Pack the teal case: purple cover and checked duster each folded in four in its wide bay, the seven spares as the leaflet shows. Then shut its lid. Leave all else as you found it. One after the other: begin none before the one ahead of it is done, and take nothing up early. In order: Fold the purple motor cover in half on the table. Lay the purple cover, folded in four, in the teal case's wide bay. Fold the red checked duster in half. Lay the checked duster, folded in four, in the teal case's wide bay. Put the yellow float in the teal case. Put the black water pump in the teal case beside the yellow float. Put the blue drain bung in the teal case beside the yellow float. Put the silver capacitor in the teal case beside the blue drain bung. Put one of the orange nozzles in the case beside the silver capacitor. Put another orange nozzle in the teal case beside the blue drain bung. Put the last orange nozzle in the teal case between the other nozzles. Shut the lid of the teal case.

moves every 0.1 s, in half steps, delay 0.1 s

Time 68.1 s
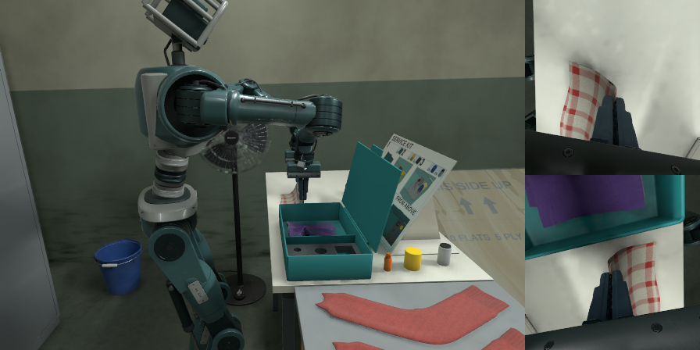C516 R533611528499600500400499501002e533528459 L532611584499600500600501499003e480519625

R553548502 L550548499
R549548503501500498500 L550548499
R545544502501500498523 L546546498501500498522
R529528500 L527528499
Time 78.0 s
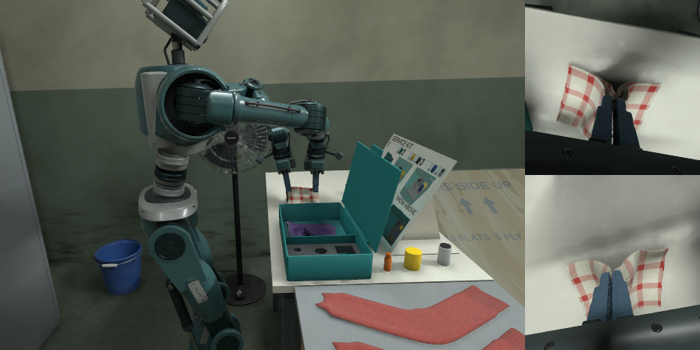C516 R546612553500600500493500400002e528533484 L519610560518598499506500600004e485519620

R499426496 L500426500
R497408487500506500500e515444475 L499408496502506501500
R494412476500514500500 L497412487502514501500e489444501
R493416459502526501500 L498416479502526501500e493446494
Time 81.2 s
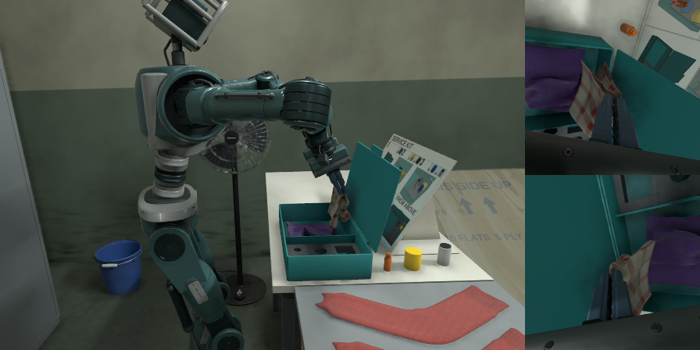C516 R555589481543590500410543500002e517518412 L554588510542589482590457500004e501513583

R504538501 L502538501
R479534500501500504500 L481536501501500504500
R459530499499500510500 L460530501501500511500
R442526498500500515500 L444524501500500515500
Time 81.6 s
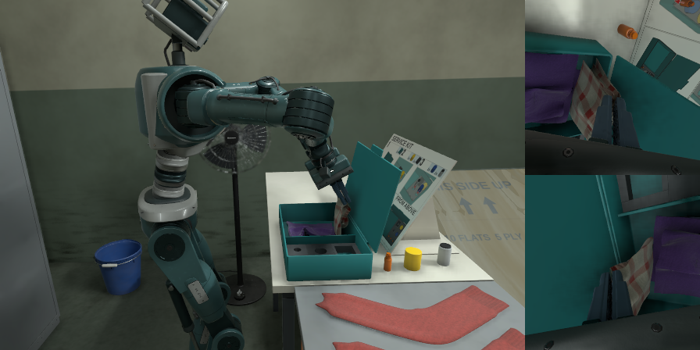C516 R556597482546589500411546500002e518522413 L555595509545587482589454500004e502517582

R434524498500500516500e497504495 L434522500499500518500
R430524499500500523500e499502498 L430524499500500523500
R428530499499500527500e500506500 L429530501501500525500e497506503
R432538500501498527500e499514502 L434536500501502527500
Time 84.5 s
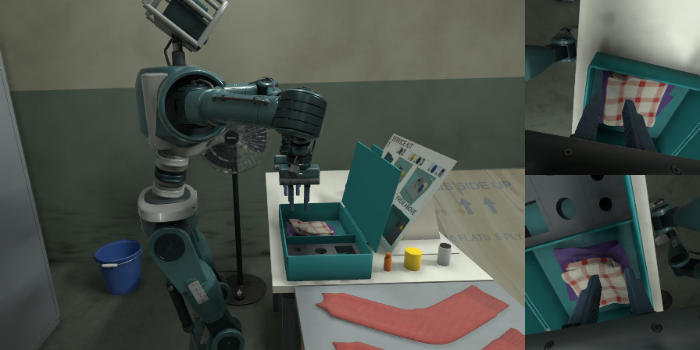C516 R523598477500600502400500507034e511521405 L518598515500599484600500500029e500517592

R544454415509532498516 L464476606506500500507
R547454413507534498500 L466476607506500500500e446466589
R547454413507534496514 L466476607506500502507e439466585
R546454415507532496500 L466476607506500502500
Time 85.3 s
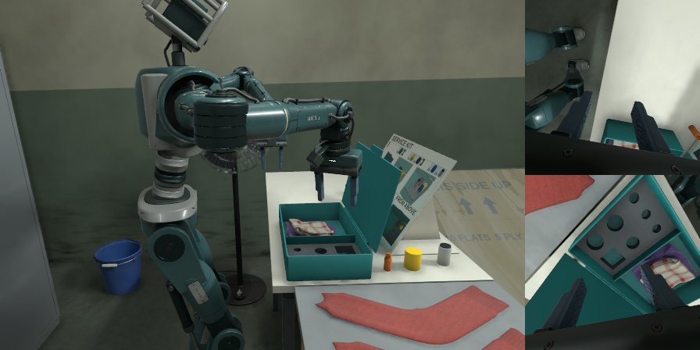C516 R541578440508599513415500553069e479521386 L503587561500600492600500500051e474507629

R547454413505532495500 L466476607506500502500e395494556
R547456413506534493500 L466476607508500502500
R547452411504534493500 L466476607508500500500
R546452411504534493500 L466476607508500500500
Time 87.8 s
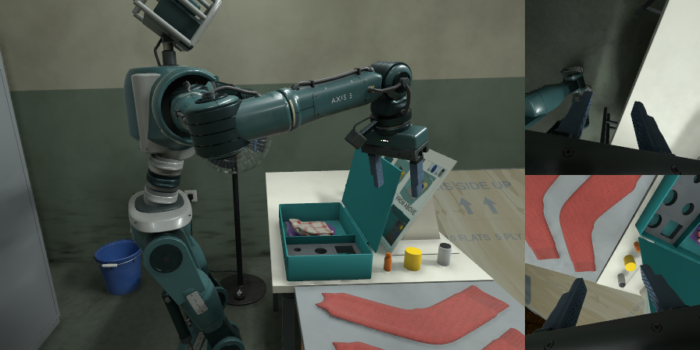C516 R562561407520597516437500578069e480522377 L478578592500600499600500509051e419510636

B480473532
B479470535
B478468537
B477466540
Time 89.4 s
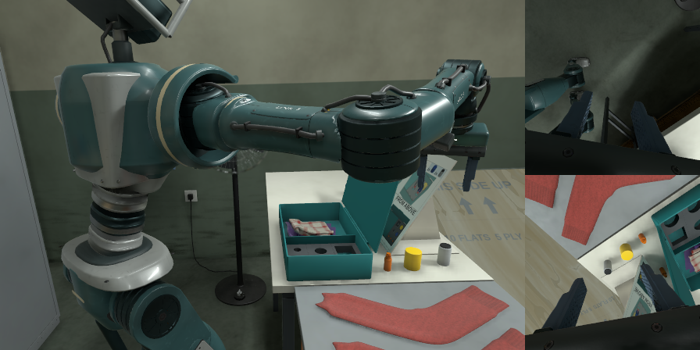C516 R587561411510597524407500538069e529522345 L424578531500600499583500556051e352510542

B473461546
B474461545
B475463543
B475464541
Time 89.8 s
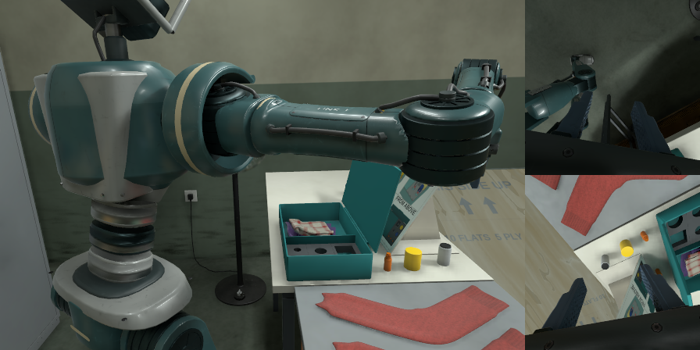C516 R593561414506597525403500525069e545522341 L415578511500600500574500567051e342510512

B476466540
B478468538
B479471535
B481473532
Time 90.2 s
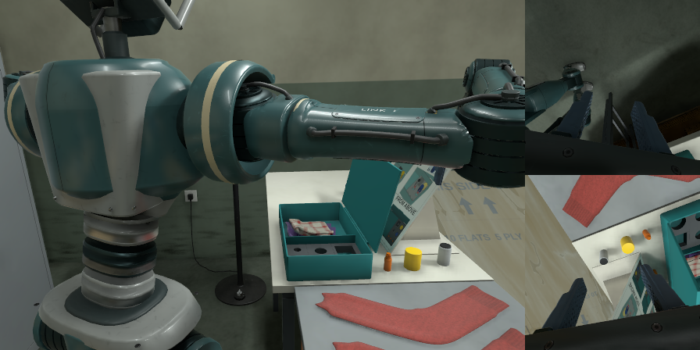C516 R598561417503597525401500513069e560522339 L410578493500600500566500575051e337510484

B482475529
B484477526
B486480524
B488483521
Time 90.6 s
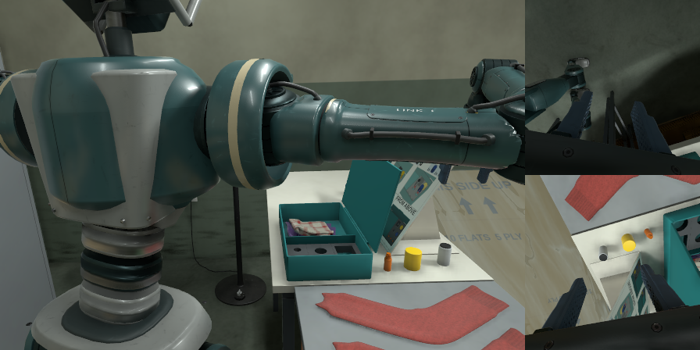C516 R602561419501597526400500505069e570522339 L408578479500600500559500581051e336510464

B489486517
B491488514
B494491510
B496494507
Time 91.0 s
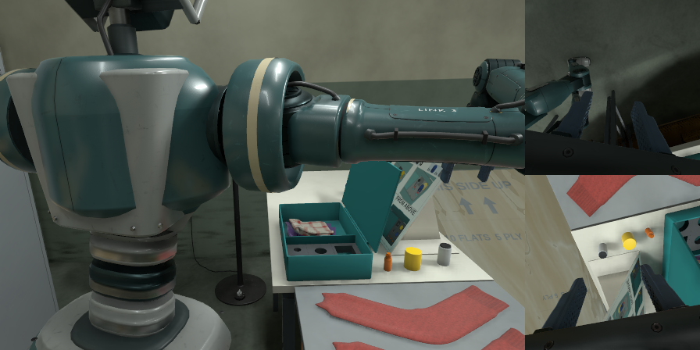C516 R604561421500597526400500500069e576522339 L407578471500600500555500583051e336510451

hold
hold
hold
hold
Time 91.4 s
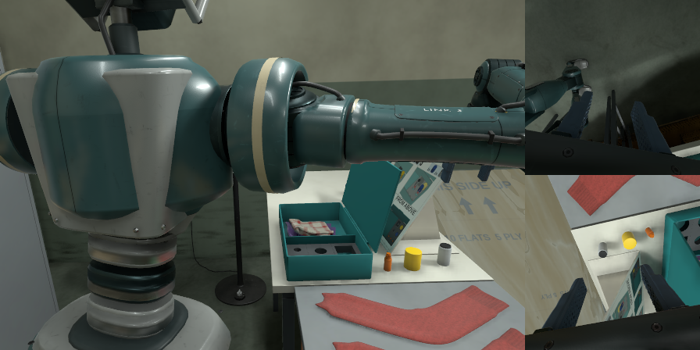C516 R604561422500597526400500499069e578522339 L407578470500600500555500584051e336510449

hold
R503498495
R506496492
R505496494
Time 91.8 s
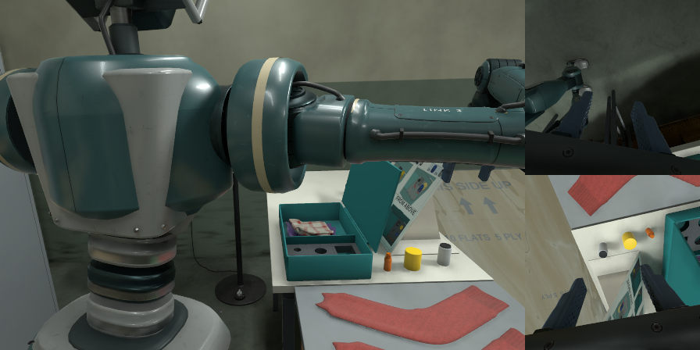C516 R604561421500597526400500499069e578522339 L407578470500600500555500584051e336510449

R501498497
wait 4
R502500499
hold
hold
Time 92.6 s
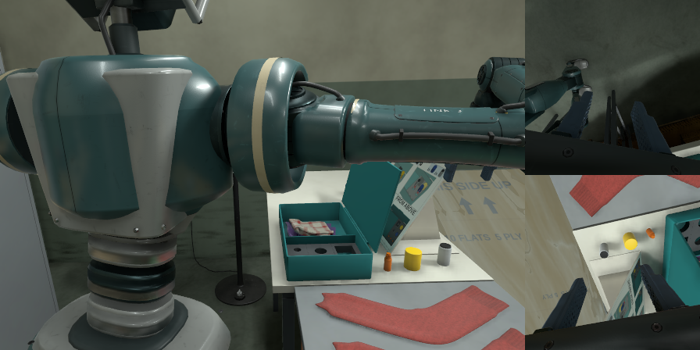C516 R605561420500597526400500499069e578522339 L407578470500600500555500584051e336510449

hold
R501512502496516499500
R499522503490530501500
R497526505488536502500
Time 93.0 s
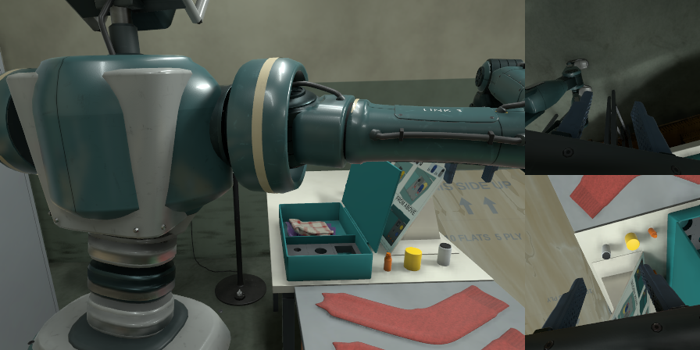C516 R605562421502597524400500507069e578522339 L407578470500600500555500584051e336510449

R497526505489538504500
R495526504489538504500
R497526503489536504500
R495524506489534506500
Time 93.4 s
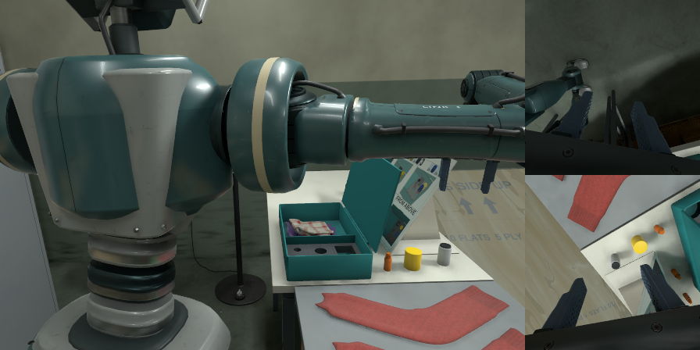C516 R604568421505599514406500533069e579521343 L407578470500600500555500584051e336510449

R497524503490536507500
R495524504490536507500
R495524504490536507500
R493526504490536507500
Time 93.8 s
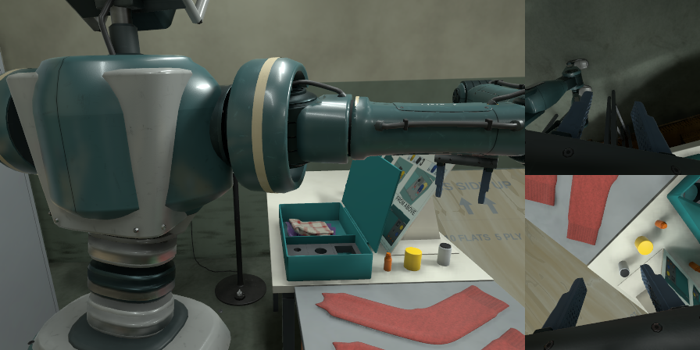C516 R603573422503600505418500557069e580520348 L407578470500600500555500584051e336510449

R493524504492536509500
R494524506492536509500
R495524506492536509500
R494524506493536511500
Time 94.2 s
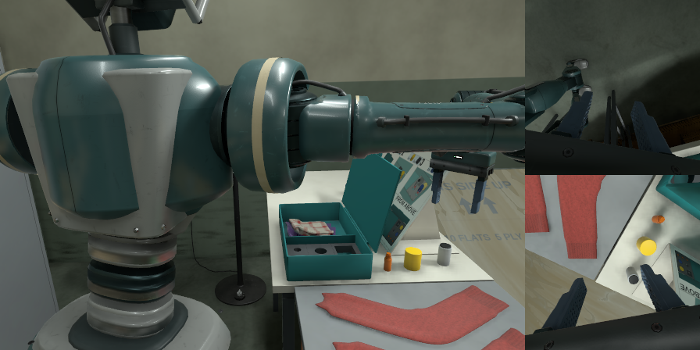C516 R602578423498600498436500577069e581520353 L407578470500600500555500584051e336510449

R493524504494536513500
R494524506494534513500
R492524507495534510500
R492524509495536512500
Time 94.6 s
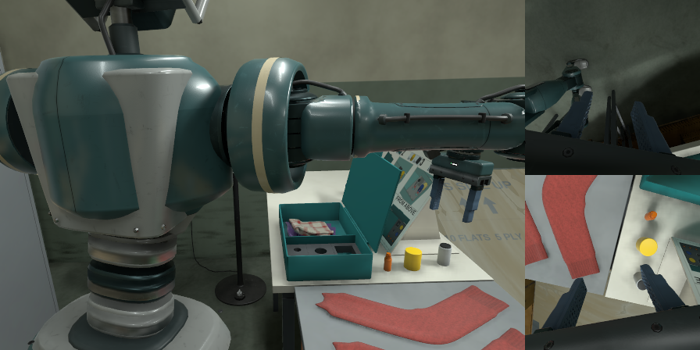C516 R601583424488599495458500591069e582521357 L407578470500600500555500584051e336510449

R492524507495536512500
R492524507497536511500
R492524509500536513500e501498508 Le500502500
R494522508500536513500
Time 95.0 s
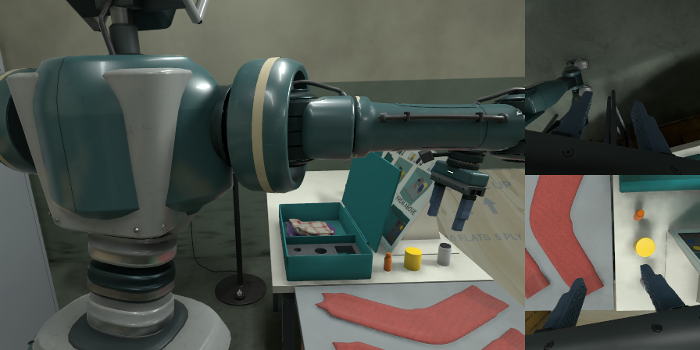C516 R599588426479598497485500599069e582522360 L407578470500600500555500584051e336510449

R495520510500536513500
R492524509500536513500
R493524511500536513500
R493524511502534512500
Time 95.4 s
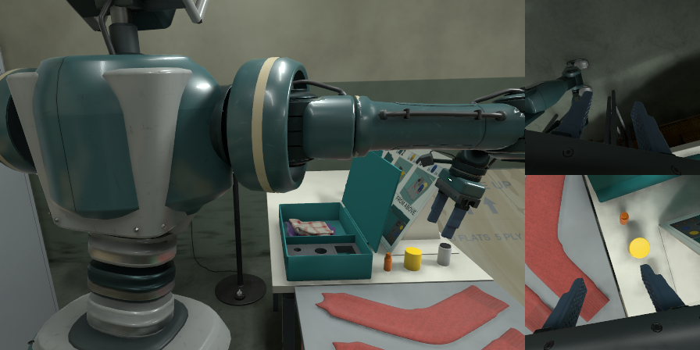C516 R597593428471596503511500599069e582522361 L407578470500600500555500584051e336510449

R494522513504536513500
R495522510504536513500
R495522510504536511500
R495522512506536511500
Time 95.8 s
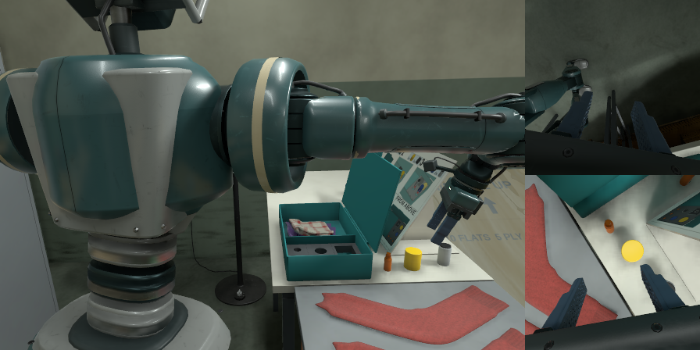C516 R596598430464592514537500593069e582524361 L407578470500600500555500584051e336510449

R495522512506536513500
R495522512506536513500
R495522512507536510500
R495522512507536510500
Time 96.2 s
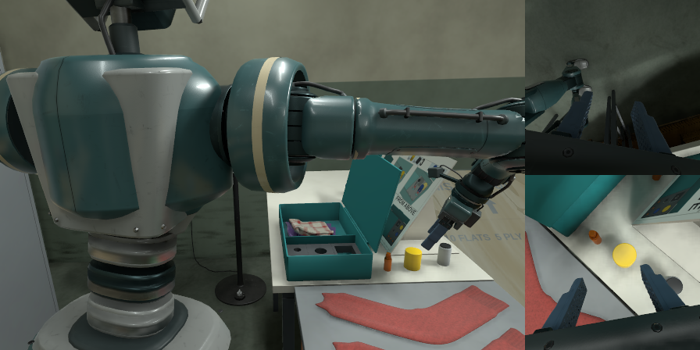C516 R595603433463588528561500580069e582525359 L407578470500600500555500584051e336510449

R497522511509536510500
R499522511509536508500
R497520511509532508500
R498512507506520505500
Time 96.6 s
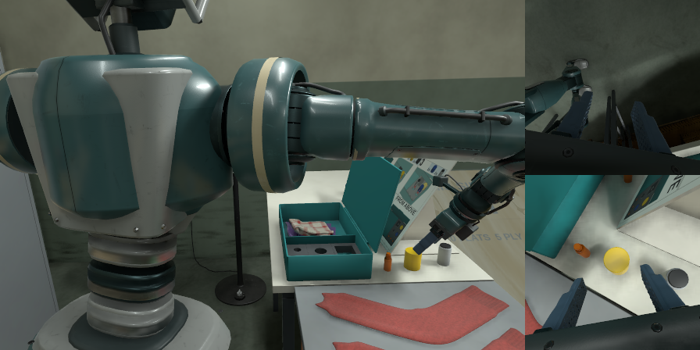C516 R595608436467584543579500561069e582525355 L407578470500600500555500584051e336510449

R501504502503508501500
hold
hold
R494520513500500500493
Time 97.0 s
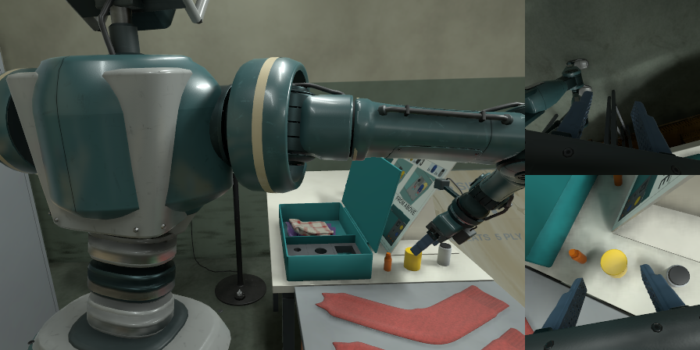C516 R595609436469583547583500556069e582525354 L407578470500600500555500584051e336510449

R487538525
R484546530500500500493
R485542526e503512541
R490526516500500500496e500504527
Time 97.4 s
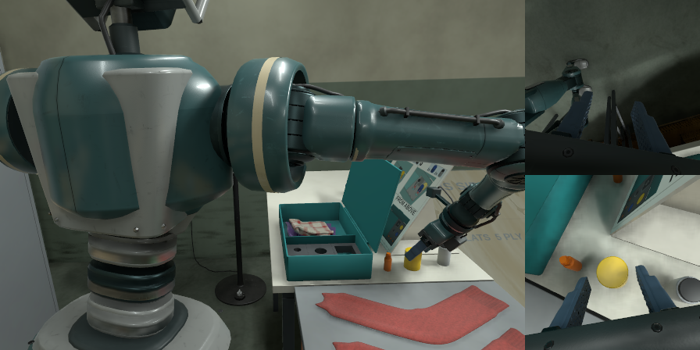C516 R592616441469583547583500556058e582528359 L407578470500600500555500584051e336510449

R498508507e501504508
Re500502500
R500500500500500500493
hold
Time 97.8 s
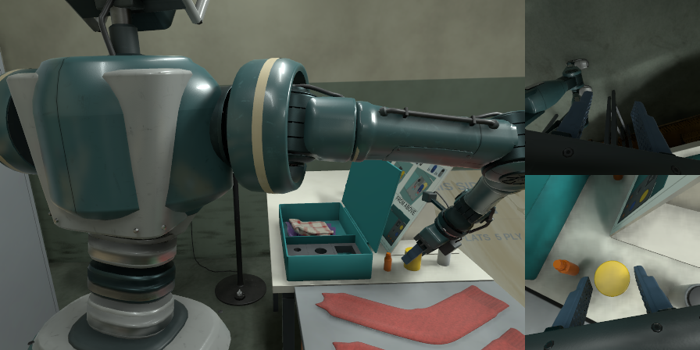C516 R592619442469583547583500556050e582529363 L407578470500600500555500584051e336510449

R500500500500500500493
hold
R500500500500500500493
hold
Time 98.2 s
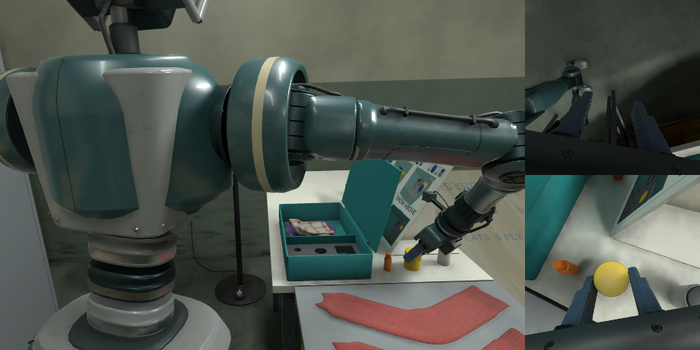C516 R592619442469583547583500556039e582529363 L407578470500600500555500584051e336510449

R500494500
R500470500
R500444500500500500493
R500430500500500500504
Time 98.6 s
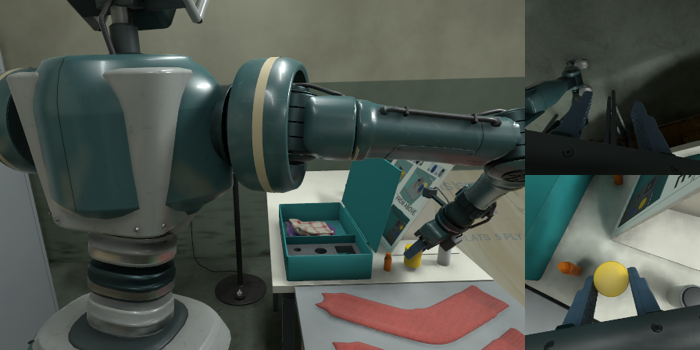C516 R592614442469583547583500556038e582528362 L407578470500600500555500584051e336510449

R499432498
R502458499
hold
hold
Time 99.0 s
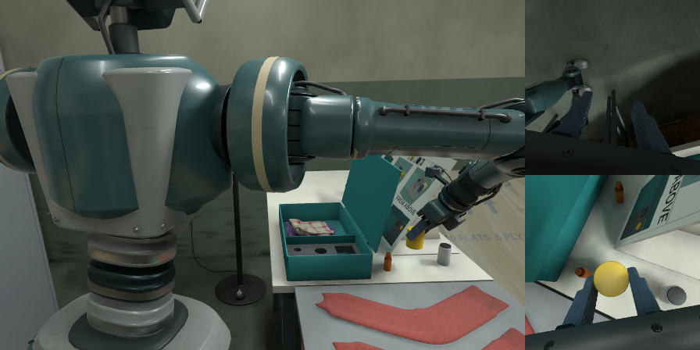C516 R592603442469583546583500556038e582524356 L407578470500600500555500584051e336510449

hold
hold
hold
R490480482500484500500
R480462464500468500500
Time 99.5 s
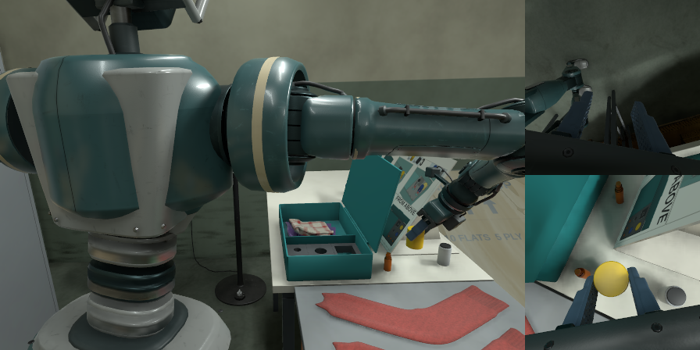C516 R591603442468583546582500557038e582525356 L407578470500600500555500584051e336510449

R478452457502460499500
R477454459500460500500
R478456459500462500500
R478456459500462500500
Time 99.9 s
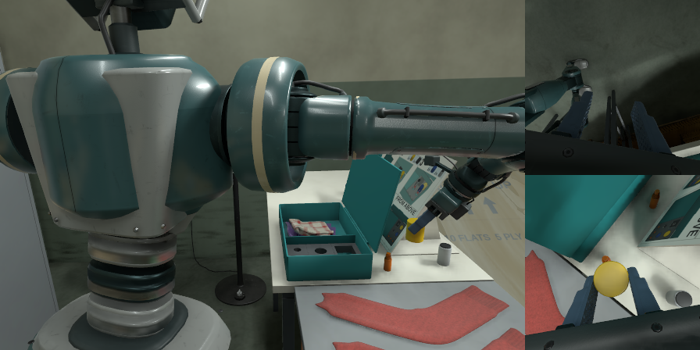C516 R586593434457583536563500577038e581523351 L407578470500600500555500584051e336510449

R478454459500460500500
R477454461500460500500
R477456461499462498500
R477456461500462500500
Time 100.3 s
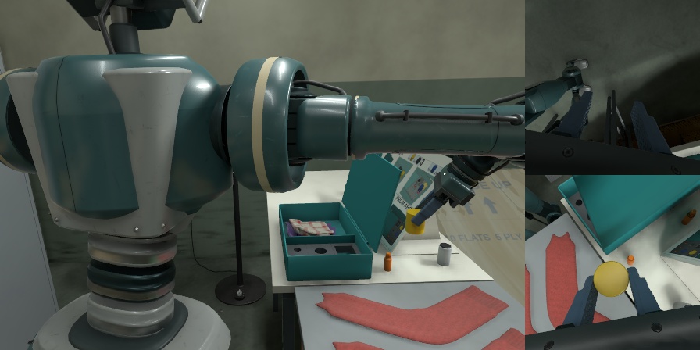C516 R582584425448583522539500592038e580522347 L407578470500600500555500584051e336510449

R476456464498462501500
R476458466498462501500
R476460470500460500500
R475460474500460500500
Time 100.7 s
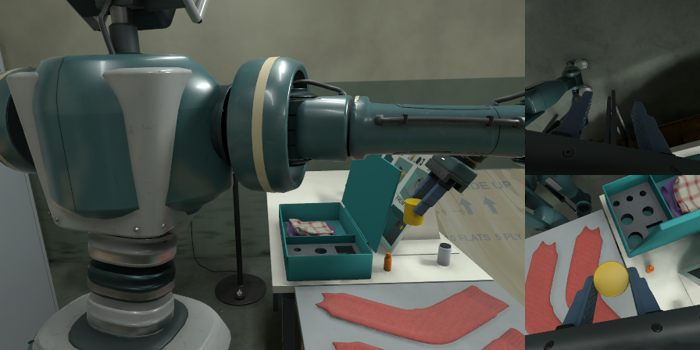C516 R577574417444582507512500599038e580521345 L407578470500600500555500584051e336510449

R472460479498462501500
R470462484498462501500
R469466489500462500500
R468468493500462500500
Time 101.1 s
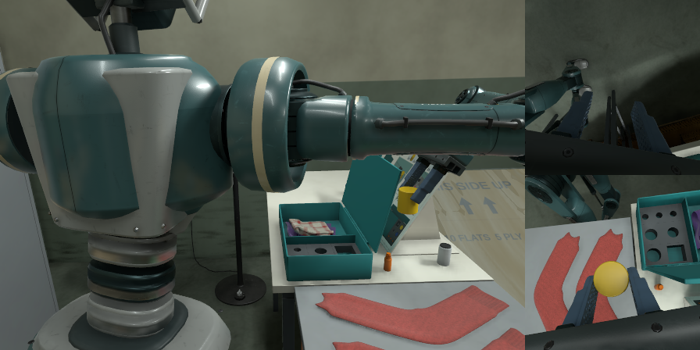C516 R571566413444582490483500599038e580520347 L407578470500600500555500584051e336510449

R468472498500462500500
R465474503498460501500
R464480507498462501500
R466484511500462500500e505490542 Le502500499
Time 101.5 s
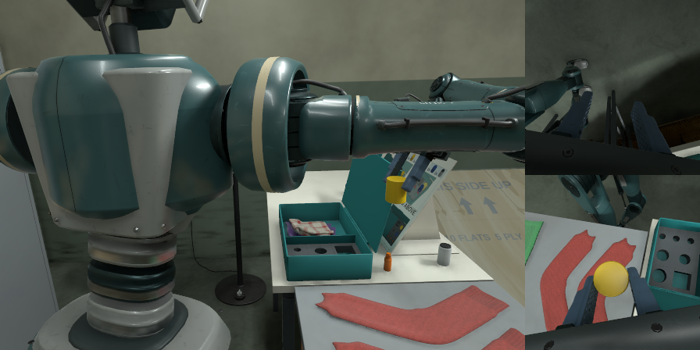C516 R564560413449582474455501590038e582520353 L407578470500600500555500584051e336510449

R467490515500462500500
R466492517500462500500
R466500519498462501500
R469504520500462500500
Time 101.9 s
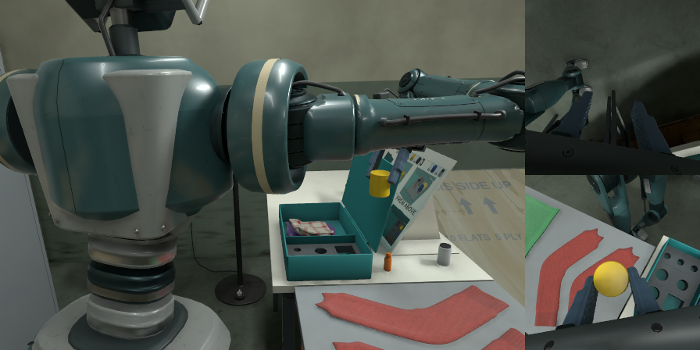C516 R556558417458582461432500574038e582518363 L407578470500600500555500584051e336510449

R469508522500462500500
R468512525500462500500
R471516526500462500500
R475520527500462500500
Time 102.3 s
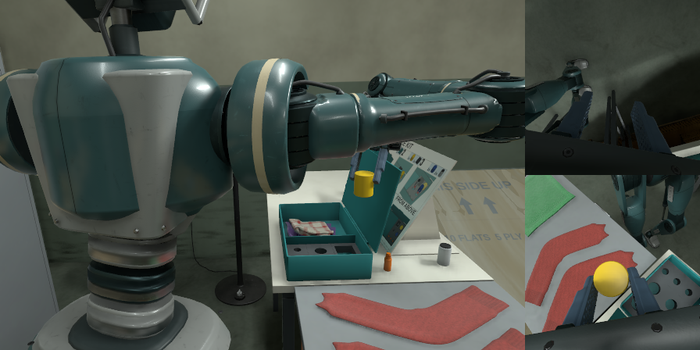C516 R550560422471582450414500551038e582518375 L407578470500600500555500584051e336510449

R477526528500462500500e486492561
R480530529500462500500e482480562
R484532530500462500500e480476561
R486538530500462500500e478474555
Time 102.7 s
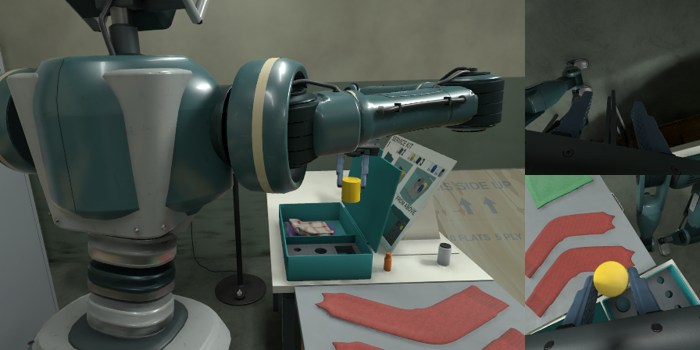C516 R545565428486581443403500525038e579516388 L407578470500600500555500584051e336510449

R491542530502462499500e474476557
R493544532500462500500e471480555
R496546533500462500500e471494555
R496550535502462499500
